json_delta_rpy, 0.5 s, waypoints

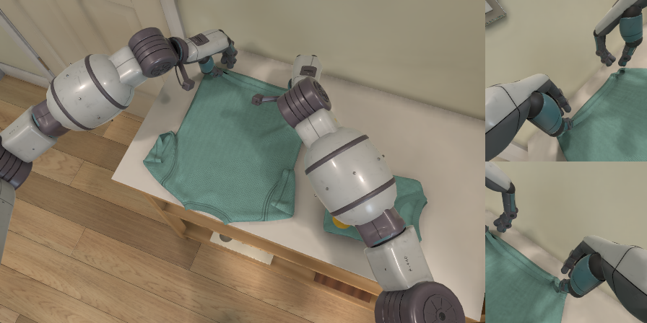R 936 -66 849, 20 4 -98, 97 14 21, 14, tips 21 41 154, 30 76 155, 6 75 155. L 929 155 845, 20 -10 -97, -91 35 -23, 14, tips 21 -41 153, 30 -75 154, 6 -75 154. Base. Camera 361 -210 1743, 34 21 -92, 40 -91 -6

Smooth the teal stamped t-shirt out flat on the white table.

{"right": {"position": {"x": -28.4, "y": 9.7, "z": -12.8}, "rotation": {"roll": -1.4, "pitch": 7.7, "yaw": -8.8}, "thumb": {"thumb_x": 0.0, "thumb_y": -0.3, "thumb_z": 0.1}, "index": {"index_x": 0.0, "index_y": 0.1, "index_z": 0.0}, "middle": {"middle_x": 0.0, "middle_y": 0.2, "middle_z": 0.1}}, "left": {"position": {"x": -28.9, "y": -19.9, "z": -9.0}, "rotation": {"roll": 3.0, "pitch": 7.3, "yaw": 3.2}, "thumb": {"thumb_x": 0.0, "thumb_y": 0.2, "thumb_z": 0.0}, "index": {"index_x": 0.0, "index_y": -0.3, "index_z": 0.1}, "middle": {"middle_x": 0.0, "middle_y": -0.5, "middle_z": 0.6}}}
